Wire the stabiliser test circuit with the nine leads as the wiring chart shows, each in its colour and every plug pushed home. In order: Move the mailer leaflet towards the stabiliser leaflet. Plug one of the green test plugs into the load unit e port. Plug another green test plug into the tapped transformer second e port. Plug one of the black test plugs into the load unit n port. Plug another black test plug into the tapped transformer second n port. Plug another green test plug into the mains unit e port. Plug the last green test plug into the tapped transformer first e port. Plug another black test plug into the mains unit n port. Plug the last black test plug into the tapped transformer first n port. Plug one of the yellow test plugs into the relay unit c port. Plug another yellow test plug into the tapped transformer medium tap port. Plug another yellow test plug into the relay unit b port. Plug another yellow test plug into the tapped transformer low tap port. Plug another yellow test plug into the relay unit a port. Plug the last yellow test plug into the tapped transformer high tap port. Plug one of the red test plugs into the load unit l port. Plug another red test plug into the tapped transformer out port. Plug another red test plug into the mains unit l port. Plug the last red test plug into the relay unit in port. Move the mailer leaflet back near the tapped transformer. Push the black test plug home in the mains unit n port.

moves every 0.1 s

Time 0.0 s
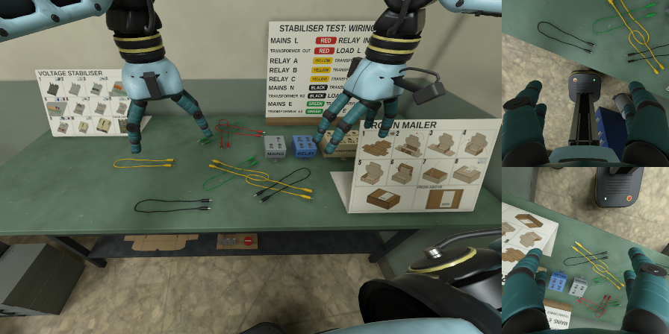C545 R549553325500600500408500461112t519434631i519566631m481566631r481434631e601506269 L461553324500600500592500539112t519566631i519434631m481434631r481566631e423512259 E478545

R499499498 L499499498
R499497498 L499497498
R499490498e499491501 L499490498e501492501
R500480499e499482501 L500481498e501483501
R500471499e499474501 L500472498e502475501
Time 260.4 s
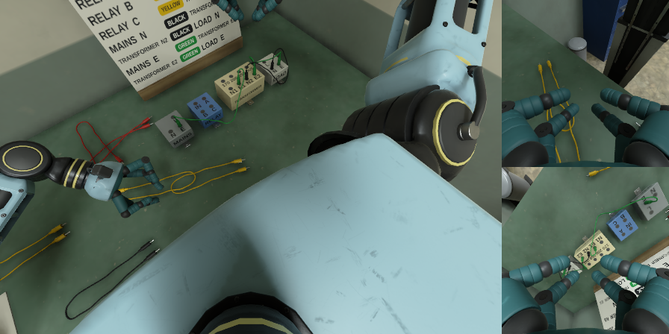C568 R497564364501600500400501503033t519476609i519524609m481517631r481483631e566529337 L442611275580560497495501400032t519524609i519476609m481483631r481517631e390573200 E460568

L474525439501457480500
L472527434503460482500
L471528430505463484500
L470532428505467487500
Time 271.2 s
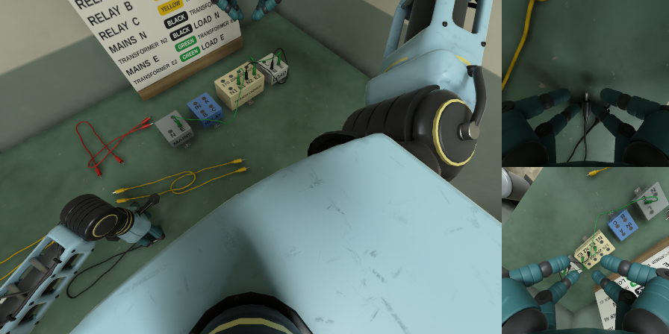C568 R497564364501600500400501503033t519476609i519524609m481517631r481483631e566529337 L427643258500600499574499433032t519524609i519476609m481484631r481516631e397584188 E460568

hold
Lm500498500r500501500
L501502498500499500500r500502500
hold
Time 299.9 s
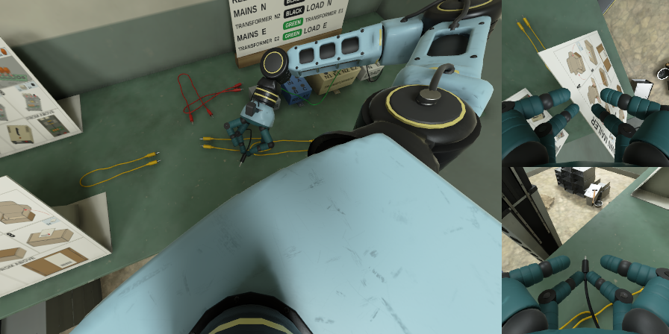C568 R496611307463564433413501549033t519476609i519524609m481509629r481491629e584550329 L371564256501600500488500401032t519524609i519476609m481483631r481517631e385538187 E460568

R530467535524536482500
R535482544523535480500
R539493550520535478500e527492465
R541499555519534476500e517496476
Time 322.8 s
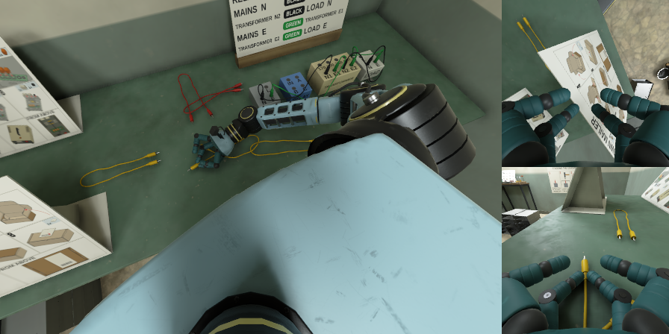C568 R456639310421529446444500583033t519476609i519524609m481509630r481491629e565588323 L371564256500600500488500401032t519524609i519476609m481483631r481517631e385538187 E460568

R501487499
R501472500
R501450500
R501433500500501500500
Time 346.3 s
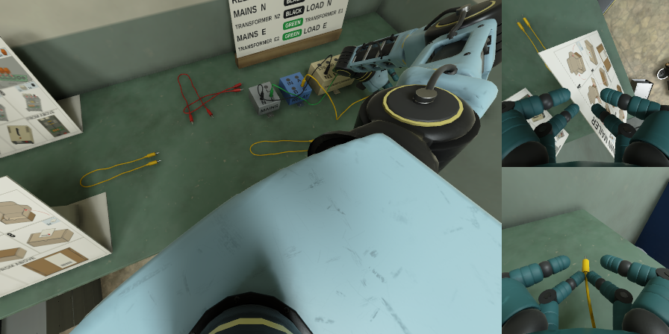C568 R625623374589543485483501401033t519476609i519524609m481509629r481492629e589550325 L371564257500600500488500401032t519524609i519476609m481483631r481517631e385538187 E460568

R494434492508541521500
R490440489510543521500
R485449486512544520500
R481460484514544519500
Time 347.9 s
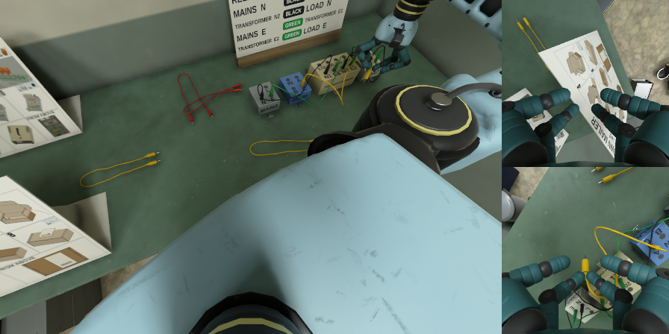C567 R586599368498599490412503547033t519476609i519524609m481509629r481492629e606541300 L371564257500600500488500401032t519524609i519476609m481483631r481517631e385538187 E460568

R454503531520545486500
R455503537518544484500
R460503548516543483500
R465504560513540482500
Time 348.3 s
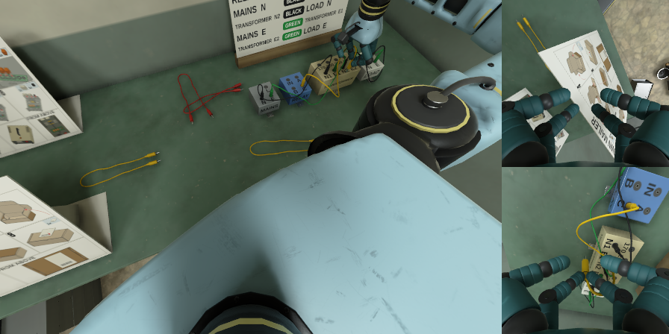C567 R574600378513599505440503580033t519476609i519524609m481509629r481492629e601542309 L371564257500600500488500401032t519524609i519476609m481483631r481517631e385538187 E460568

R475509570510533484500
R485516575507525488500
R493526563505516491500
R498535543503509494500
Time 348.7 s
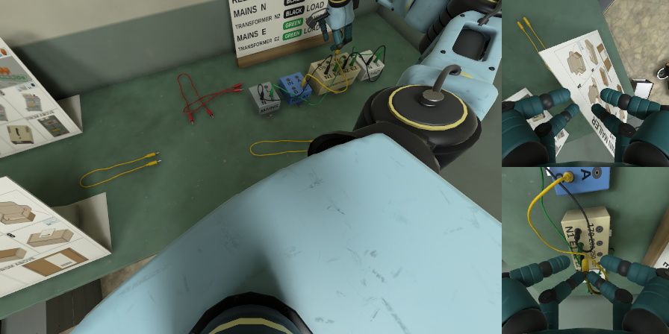C568 R567604402531595506473502596033t519476609i519524609m481509629r481492629e584547329 L371564256500600500488500401032t519524609i519476609m481483631r481517631e385538187 E460568

R500531522
R501520509502502498500
hold
hold
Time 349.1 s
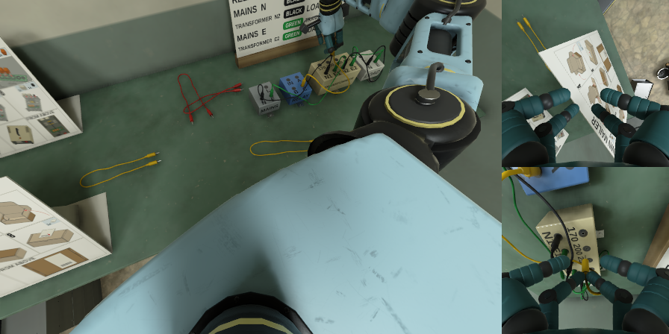C568 R567612408534594506477502597033t519476609i519524609m481509629r481492629e577550334 L371564256500600500488500401032t519524609i519476609m481483631r481517631e385538186 E460568

hold
hold
hold
hold
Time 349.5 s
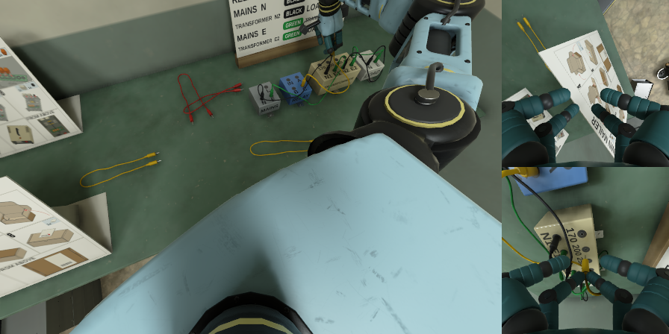C568 R567613408534594507478501597033t519476609i519524609m481509629r481492629e577550334 L371564256500600500488500401032t519524609i519476609m481483631r481517631e385538187 E460568

R501503499502500502500
R501507499503500504500
R501509499
R501510499501499503500
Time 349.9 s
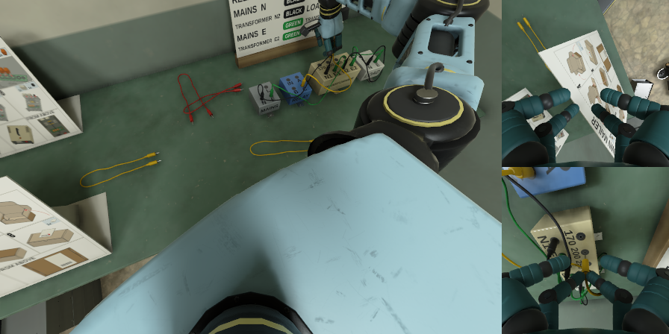C568 R567615408532595509478499597033t519476609i519524609m481509629r481492629e578550333 L371564256500600500488500401032t519524609i519476609m481483631r481517631e385538187 E460568

R500509498
R500509499
hold
hold
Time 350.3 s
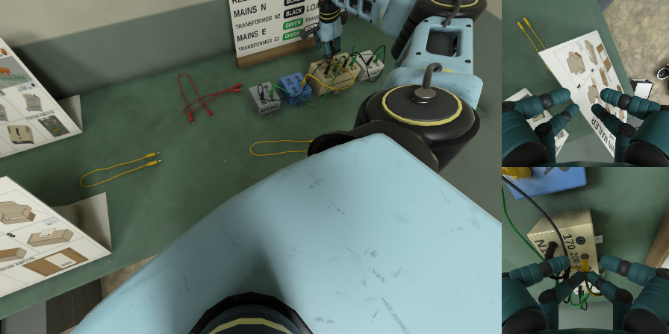C568 R567617409531595509477498597033t519476609i519524609m481509629r481492629e578551333 L371564256500600500488500401032t519524609i519476609m481483631r481517631e385538187 E460568

hold
hold
R500506499
R500510499
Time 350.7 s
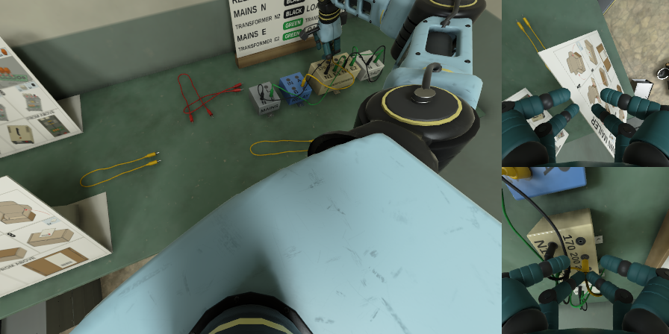C568 R567618409531595509477498597033t519476609i519524609m481509629r481492628e578551333 L371564257500600500488500401032t519524609i519476609m481483631r481517631e385538187 E460568

R500512499
R501512499
R502512499
R503512499
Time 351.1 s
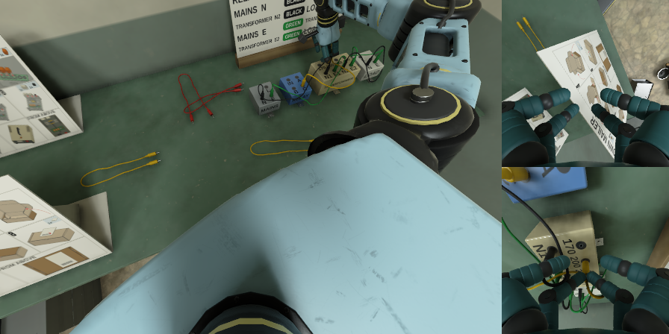C567 R567620409531595509477498597033t519476609i519524609m481509628r481493628e577552335 L371564257501600500488500401032t519524609i519476609m481483631r481517631e385538188 E460568

R503513499500500501500
R504512500
R503511500
hold
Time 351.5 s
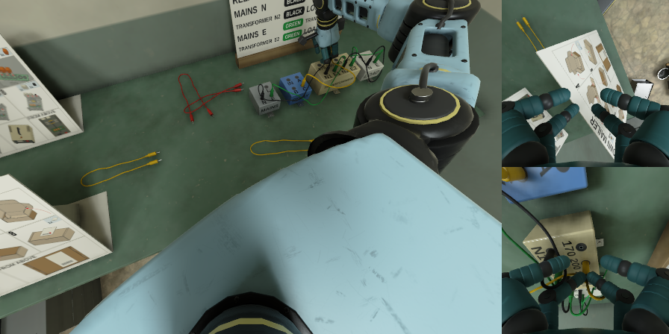C567 R568621409531594510477497597033t519476609i519524609m481509628r481493627e578552335 L371564257501600500488500401032t519524609i519476609m481483631r481517631e385538188 E460568

R503511501
R503511502
R502511502e496499503
hold
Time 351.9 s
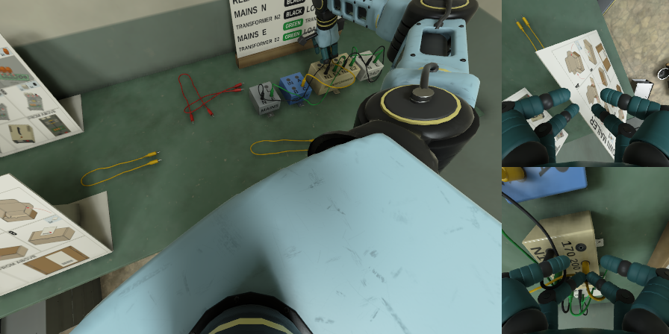C567 R568621410532594510477497597033t519476609i519524609m481509628r481493627e577552335 L371564257501600500488500401032t519524609i519476609m481483631r481517631e386538189 E460568

R501510501
R501509500
R501506500
R502502500
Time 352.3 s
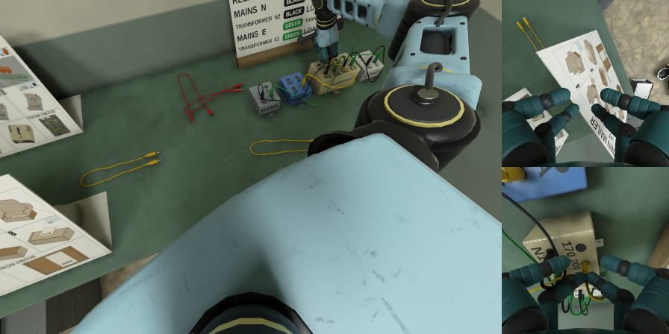C567 R567621409532594510477497597033t519476609i519524609m481509628r481493627e577551335 L371564257501600500488500401032t519524609i519476609m481483631r481517631e385538188 E460568

hold
R502502500
hold
hold
Rm500502499r500496500
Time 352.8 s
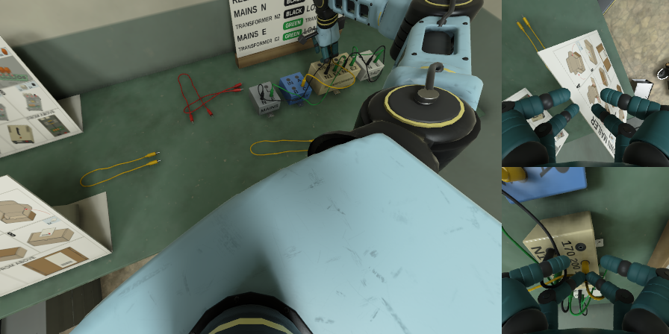C567 R567621409531595510477498597033t519476609i519524609m481509628r481493628e577551334 L371564257500600500488500401032t519524609i519476609m481483631r481517631e385538187 E460568

Rm500507498r500491500
Rm500507498r500493498
Rm500507498r500492499
Rm500507500r500491499
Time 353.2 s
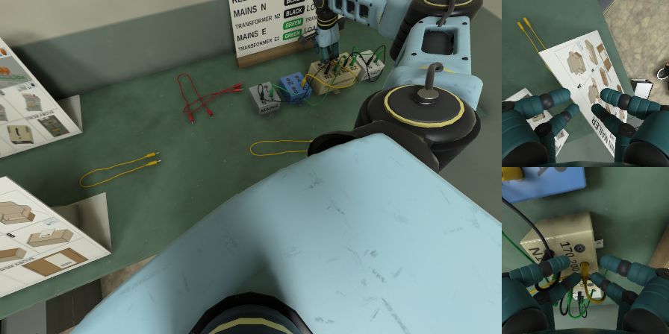C568 R567622408530595509477498597033t519476609i519524609m481516626r481485626e577551333 L371564256500600500488500401032t519524609i519476609m481483631r481517631e385538187 E460568

Rm500503501r500491501
Rm500501503r500497503
Rm500497503r500503503
hold
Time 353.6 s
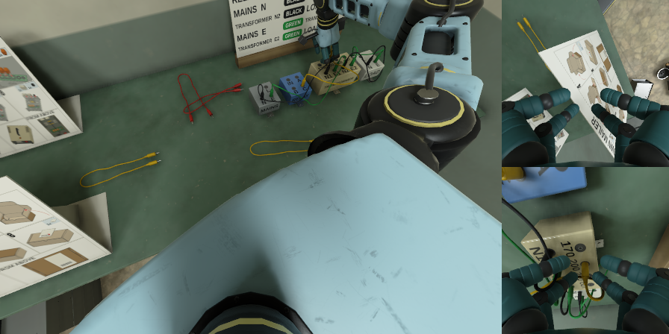C568 R567622408530595509477498597033t519476609i519524609m481517628r481482628e577551334 L371564256500600500488500401032t519524609i519476609m481483631r481517631e385538187 E460568

Rm500499503r500502503
hold
hold
hold
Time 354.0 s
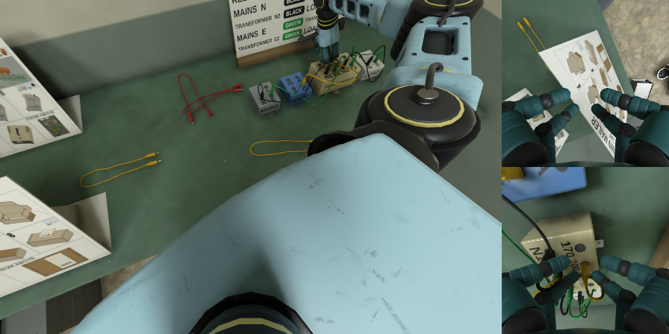C568 R567622408530595509477498597033t519476609i519524609m481517631r481483631e577551333 L371564256500600500488500401032t519524609i519476609m481483631r481517631e385538187 E460568

hold
R501496498
R501478498
R501456497500500501500
R502433494499500502500
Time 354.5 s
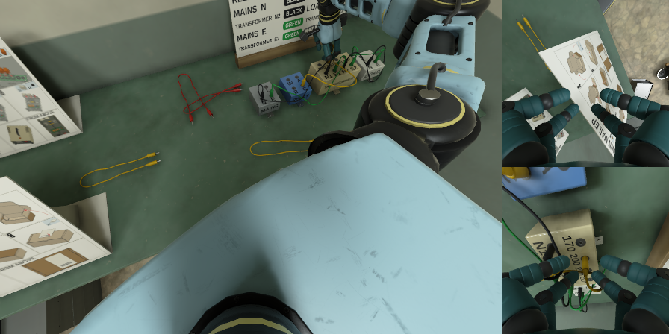C568 R567616408530595509477498597033t519476609i519524609m481517631r481483631e579550333 L371564256500600500488500401032t519524609i519476609m481483631r481517631e385538186 E460568

R505423488498500505500
R514433468496500512500
R524451446494500519500
R532469431493500522500
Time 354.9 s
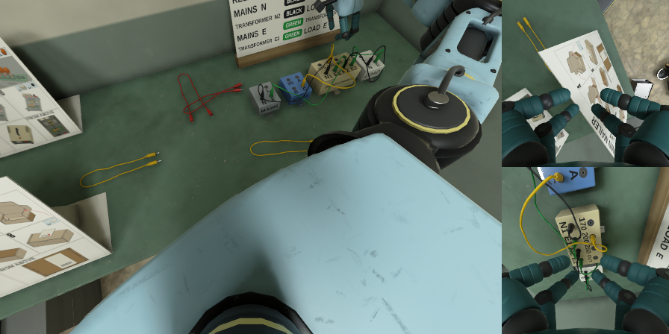C568 R571596401520598507477498597033t519476609i519524609m481517631r481483631e589545325 L371564256501600500488500401032t519524609i519476609m481483631r481517631e385538186 E460568

R533481427493499522500e551491437
R524489444494500516500e533496454
R513495467
hold
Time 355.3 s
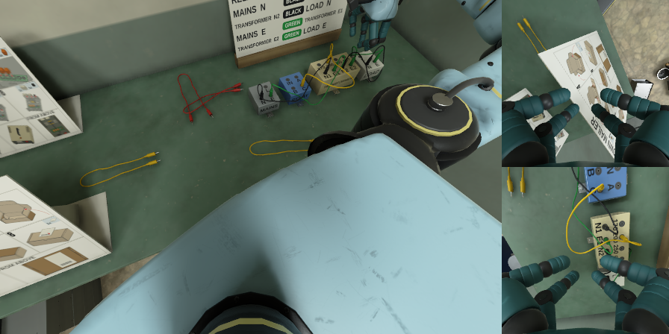C567 R578591383502600502477499597033t519476609i519524609m481517631r481483631e601542310 L371564257500600500488500401032t519524609i519476609m481483631r481517631e384538188 E460568

hold
hold
hold
hold
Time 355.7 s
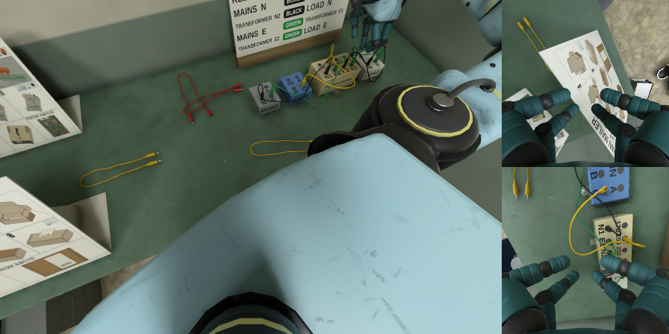C568 R579591382500600500477500597033t519476609i519524609m481517631r481483631e602542309 L371564257500600500488500401032t519524609i519476609m481483631r481517631e385538187 E460568

hold
R500499498
hold
hold
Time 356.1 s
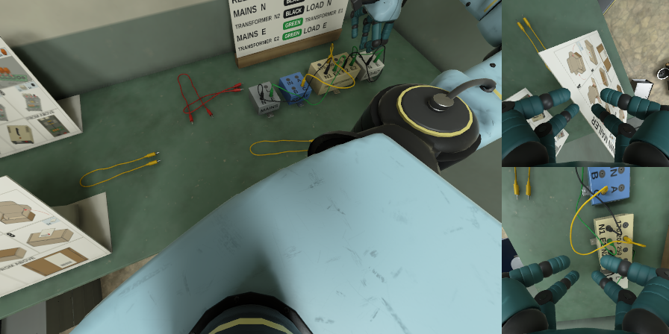C568 R579591382500600500477500597033t519476609i519524609m481517631r481483631e602542309 L371564257500600500488500401032t519524609i519476609m481483631r481517631e385538187 E460568

R501499498
hold
hold
hold
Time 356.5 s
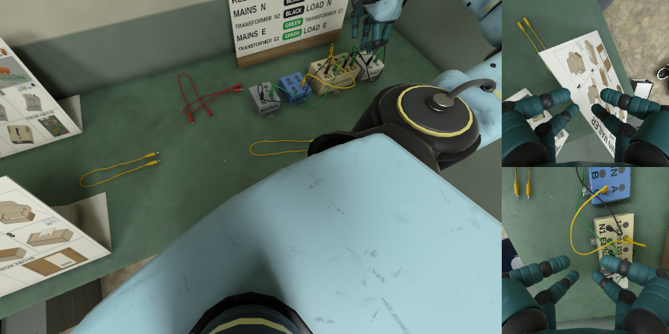C568 R579591382500600500477500597033t519476609i519524609m481517631r481483631e602542309 L371564257500600500488500401032t519524609i519476609m481483631r481517631e385538187 E460568

hold
B502503505
B506512518
B511523535
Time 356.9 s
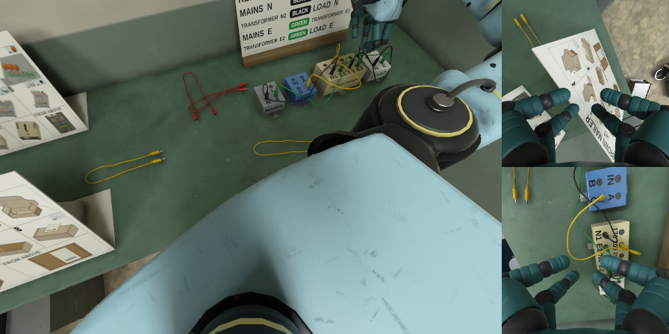C568 R578592381499600500477500597033t519476609i519524609m481517631r481483631e602542307 L370563256500600500488499401032t519524609i519476609m481483631r481517631e383538188 E460568

B515534550
B518541560
B519543563
B518539559
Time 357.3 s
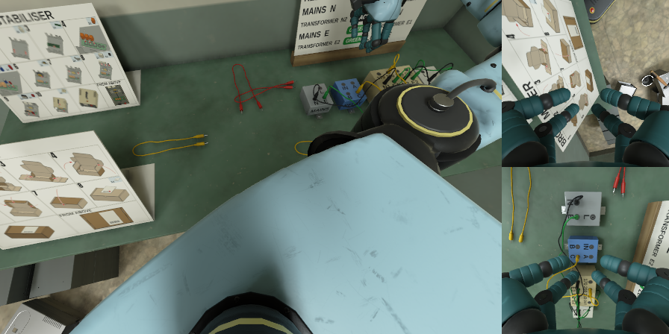C568 R579590381501600500477500597033t519476609i519524609m481517631r481483631e607542307 L371565256501600500488500401032t519524609i519476609m481483631r481517631e388538190 E460568

B514532548
B509521532
B504509515
hold
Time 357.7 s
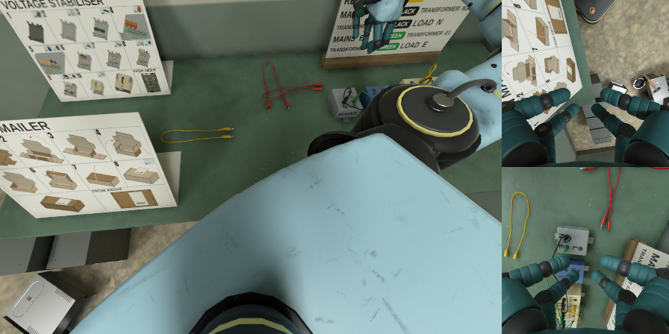C567 R580590382501600500477500597033t519476609i519524609m481517631r481483631e604542309 L372564257501600500488500401032t519524609i519476609m481483631r481517631e386538188 E460568

hold
hold
hold
hold
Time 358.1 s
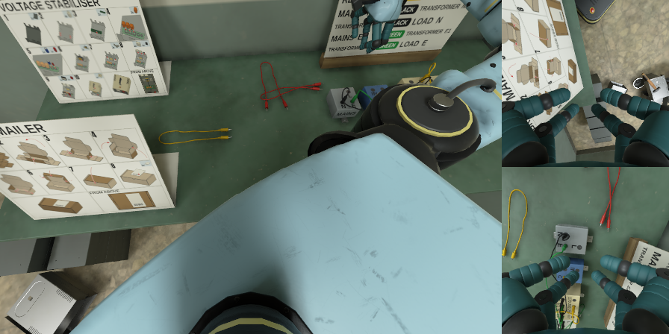C568 R579591382500600500477500597033t519476609i519524609m481517631r481483631e601542309 L371564257500600500488500401032t519524609i519476609m481483631r481517631e385538187 E460568

hold
hold
hold
hold
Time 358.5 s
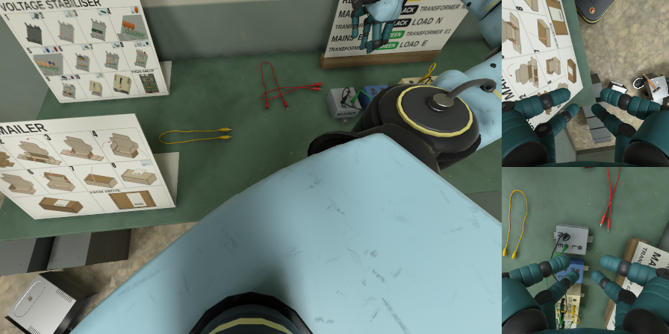C568 R579591382500600500477500597033t519476609i519524609m481517631r481483631e602542309 L371564257500600500488500401032t519524609i519476609m481483631r481517631e385538187 E460568

hold
hold
hold
hold
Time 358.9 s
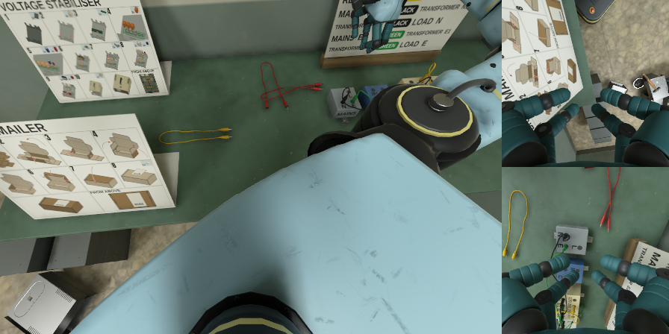C568 R579591382500600500477500597033t519476609i519524609m481517631r481483631e602542309 L371564257500600500488500401032t519524609i519476609m481483631r481517631e385538187 E460568

R505501489498487506500
R511502478495473512500
R517504467492462517500
R521506460490458518500
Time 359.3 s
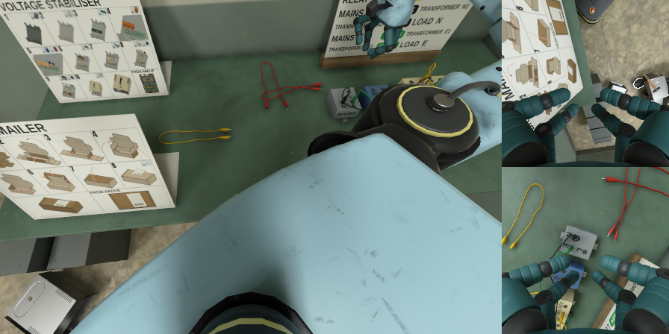C568 R582592375489599493451501587033t519476609i519524609m481517631r481483631e604542305 L371564257500600500488500401032t519524609i519476609m481483631r481517631e385538187 E460568

R522509458488456518500
R522511458486455516500
R521513461483455514500
R520514464481455512500
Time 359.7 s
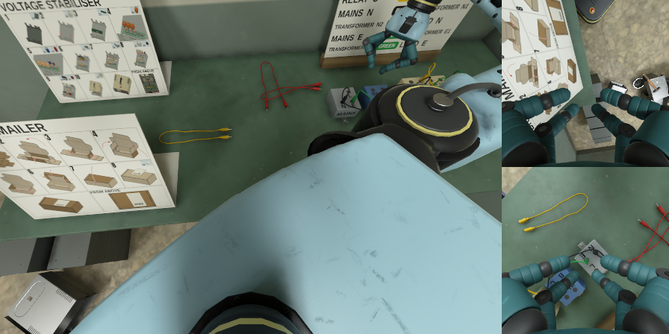C568 R588595364482595474419501559033t519476609i519524609m481517631r481483631e605542302 L371564257500600500488500401032t519524609i519476609m481483631r481517631e385538187 E460568

R519516467480455510500e491491518
R517517469479455507500e489487520
R516518471478455504500e488491522
R514519472478455502500
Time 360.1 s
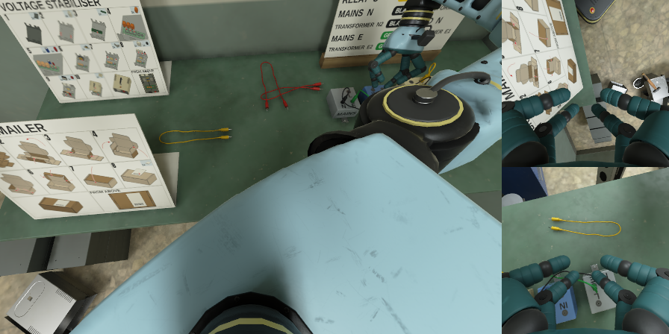C568 R595601352496583444400500508033t519476609i519524609m481517631r481483631e602539307 L371564257500600500488500401032t519524609i519476609m481483631r481517631e385538187 E460568

R513520473477455499500
R512521474478455496500
R512522474479455493500
R511522473480455491500
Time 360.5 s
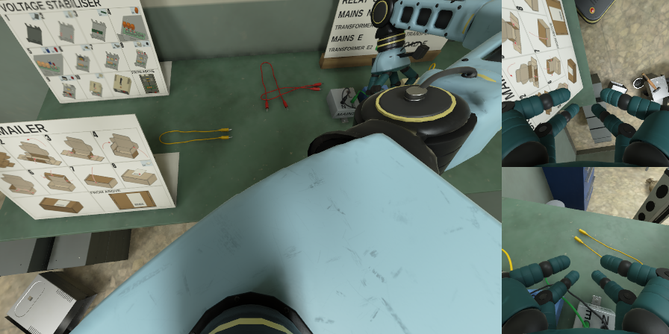C568 R600608344530567433408501460033t519476609i519524609m481517631r481483631e600540312 L371564257500600500488500401032t519524609i519476609m481483631r481517631e385538187 E460568

R510523470481455488500
R510525468483455487500
R511527463485455485500
R512530458487456484500
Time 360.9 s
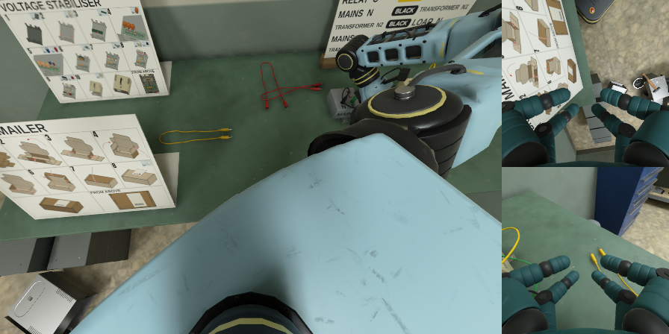C568 R604616334570548447439501421033t519476609i519524609m481517631r481483631e598540314 L371564257500600500488500401032t519524609i519476609m481483631r481517631e385538187 E460568

R514535451489459484500
R515540448491463485500
R513543455494472489500
R509541467497482493500
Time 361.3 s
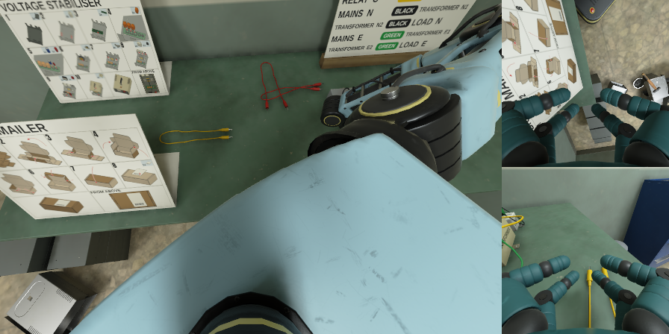C567 R610628320592530475474500404033t519476609i519524609m481517631r481483631e596544318 L371564257500600500488500401032t519524609i519476609m481483631r481517631e385538187 E460568

R505530481499490497500
hold
R501507496
hold
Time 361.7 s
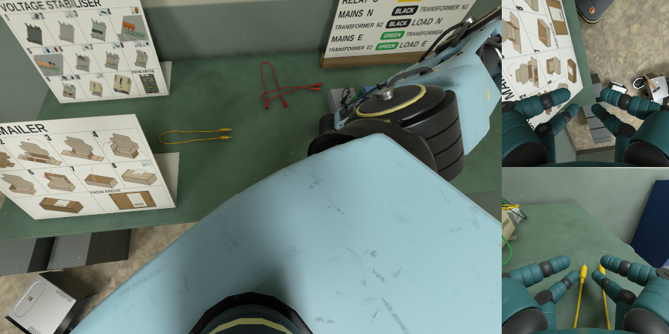C568 R610634317594528480480500402033t519476609i519524609m481517631r481483631e593550321 L371564257500600500488500401032t519524609i519476609m481483631r481517631e385538187 E460568

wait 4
R500500500
hold
R500500500
R500500500
hold
hold
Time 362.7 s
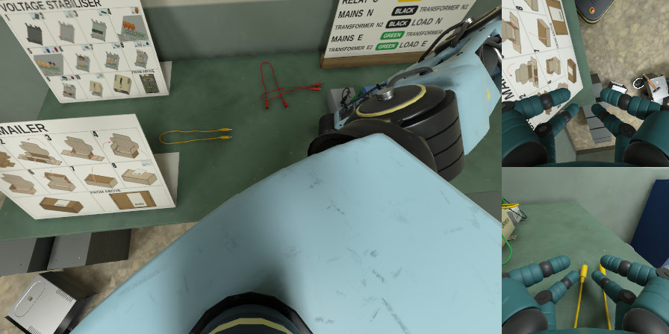C568 R610634318594529480479500402033t519476609i519524609m481517631r481483631e593550321 L371564257500600500488500401032t519524609i519476609m481483631r481517631e385538187 E460568

hold
R505507502500508500500
R508513504500514500500
R508517505500514500500
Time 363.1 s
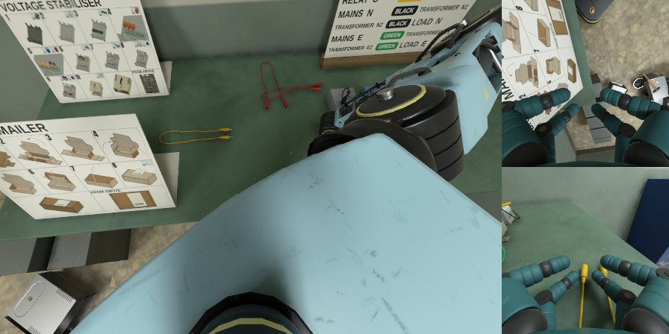C567 R612636318592528472471500404033t519476609i519524609m481517631r481483631e592551322 L371564257500600500488500401032t519524609i519476609m481483631r481517631e385538187 E460568

R505516503
R502511501500504501500
hold
hold
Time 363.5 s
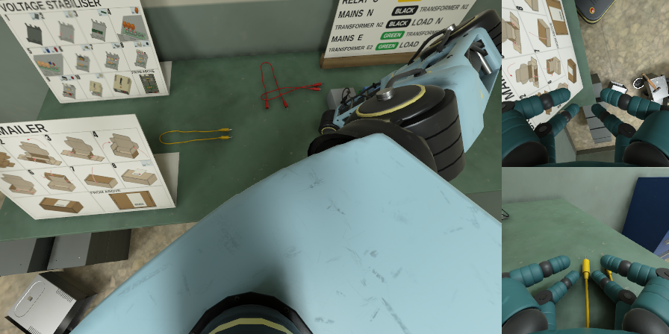C568 R612640319590528467466500406033t519476609i519524609m481517631r481483631e590554323 L371564257500600500488500401032t519524609i519476609m481483631r481517631e385538187 E460568

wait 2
R500501499r500501500
Rm500492500r500508500
Rm500483493r500516494
hold
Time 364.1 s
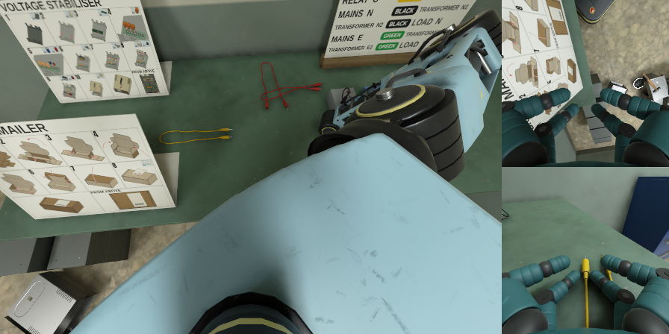C568 R612640319590529467466500406033t519476609i519524609m481511631r481487631e591554323 L371564257500600500488500401032t519524609i519476609m481483631r481517631e385538187 E460568

Rm500492495r500509496
Rm499495497r497504498
Rm499495498r497503499
Rm499495498r497503499
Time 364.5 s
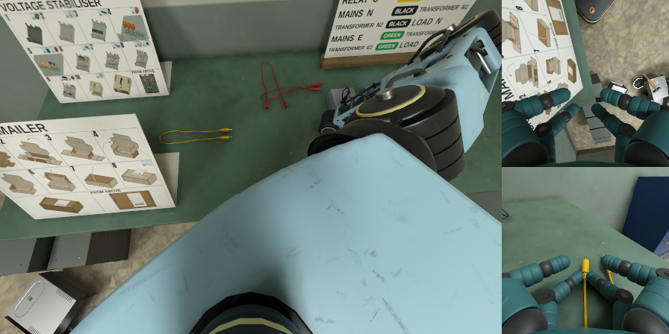C568 R612640319590529467466500406033t519476609i519524609m481508628r481489629e590554323 L371564257500600500488500401032t519524609i519476609m481483631r481517631e385538187 E460568

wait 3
R500499499
hold
hold
R500499499
